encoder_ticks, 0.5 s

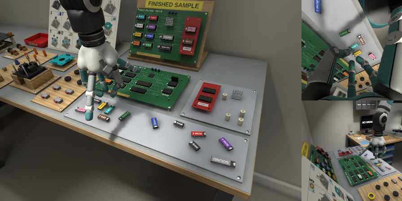R joints -24 36 120 0 23 -86, 462 181 72, 0 0 -100, -34 94 0, 23, tips 0 -19 146, 113 -36 129, 11 16 147, -12 16 147, -113 -37 129. Torso joints 807. Camera 269 -257 406, 48 60 -64, 74 -67 -7
1773,2462,3413,2049,2315,1073,23,0,-19,146,113,-36,129,11,16,147,-12,16,147,-113,-37,129,807

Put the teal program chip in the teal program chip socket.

1769,2505,3415,2048,2271,1084,23,0,-19,146,113,-37,129,12,16,147,-11,16,147,-113,-37,129,806
